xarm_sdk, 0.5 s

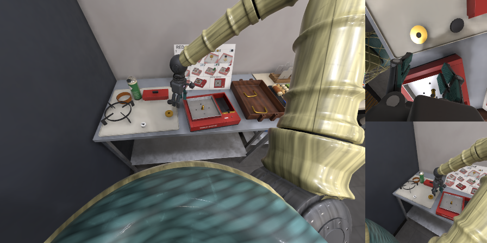R 663 -171 128, 0 1 -100, 70 -71 -1, 73. Head -17 53. Camera 122 -23 653, 58 -18 -80, -30 -95 0
arm.set_servo_cartesian([663.2, -170.7, 128.2, -179.6, -0.4, 44.7])
arm.set_gripper_position(552)
head.move(-17.4, 52.7)

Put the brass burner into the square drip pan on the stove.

arm.set_servo_cartesian([673.1, -100.2, 79.7, -180.3, 0.0, 59.6])
